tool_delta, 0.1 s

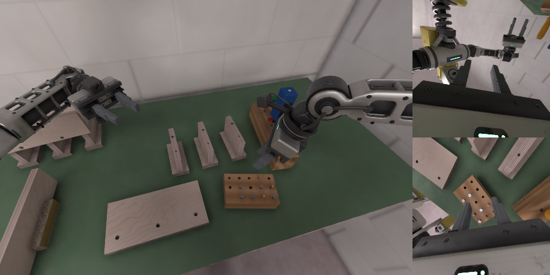R 143 388 257, -33 94 3, 44 12 89, 42. L -182 265 295, 81 0 -58, 58 0 81, 42. Base. Head 0 50. Camera 536, 0 77 64, 100 0 0

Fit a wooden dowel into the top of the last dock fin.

R477480506503510484500 L500500500500500500500 B500500500 E501500
